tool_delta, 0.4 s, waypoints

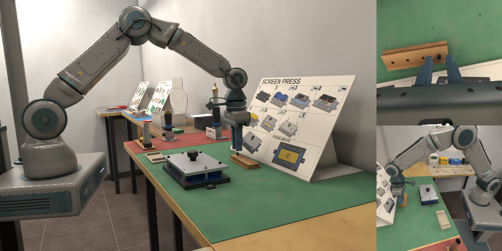R 151 236 990, 0 100 0, -20 1 98, 22. Base. Camera 283, -1 16 99, 100 6 0

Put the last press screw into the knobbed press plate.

R500500515499500500500 B500500500
